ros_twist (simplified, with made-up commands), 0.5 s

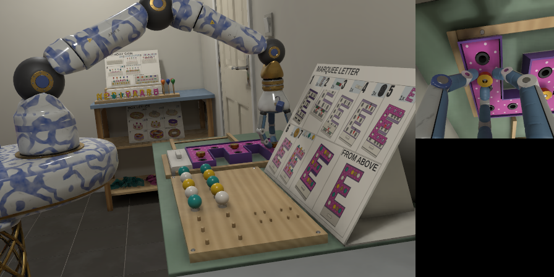R 634 -168 32, 0 0 -100, -49 87 0, 27, tips 0 -21 147, 19 11 147, -19 11 147. Base. Camera -128 -1035 304, 51 83 -21, 84 -54 -7

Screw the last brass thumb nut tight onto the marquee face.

twist: {linear: {x: -0.001, y: -0.001, z: -0.003}, angular: {x: 0.00, y: 0.01, z: -1.42}}
gripper: {position: 0.005}
thumb: {thumb_x: 0.000, thumb_y: 0.022, thumb_z: -0.012}
index: {index_x: -0.029, index_y: -0.016, index_z: -0.016}
middle: {middle_x: 0.027, middle_y: -0.018, middle_z: -0.017}
cmd_vel: {linear: {x: 0.000, y: 0.000}, angular: {z: 0.000}}
